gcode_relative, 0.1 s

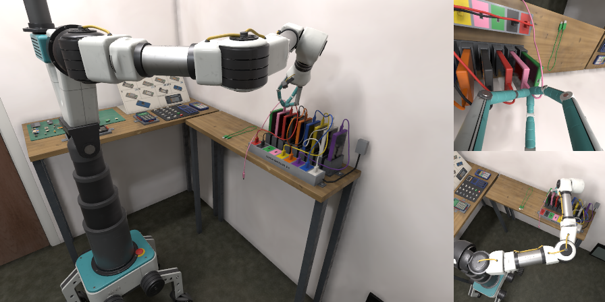R 692 -330 1043, 32 46 -83, 35 75 56, 0, tips 0 -5 197, 6 1 201, -2 3 200. Base. Camera -151 -924 1358, 58 66 -47, 75 -66 0

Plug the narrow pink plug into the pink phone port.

G91 G1 X-0.1 Y-0.4 Z-1.9 A0.0 B0.0 C0.0 S32.2
